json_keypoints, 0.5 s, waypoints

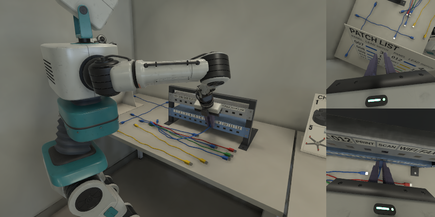R 617 -208 79, 47 13 -87, 26 -97 0, 13. L 413 525 269, 24 -24 -94, -70 -71 0, 23. Base. Camera -151 -754 530, 58 73 -36, 78 -62 0
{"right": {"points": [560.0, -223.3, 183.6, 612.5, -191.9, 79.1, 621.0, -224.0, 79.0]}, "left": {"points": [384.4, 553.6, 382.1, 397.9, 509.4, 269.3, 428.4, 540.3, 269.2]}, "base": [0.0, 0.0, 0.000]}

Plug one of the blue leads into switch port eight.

{"right": {"points": [565.7, -220.6, 183.6, 621.4, -196.4, 79.5, 626.3, -215.8, 79.6]}, "left": {"points": [385.2, 553.7, 381.7, 398.6, 509.5, 268.9, 429.1, 540.4, 268.8]}, "base": [-0.4, 0.0, 0.000]}
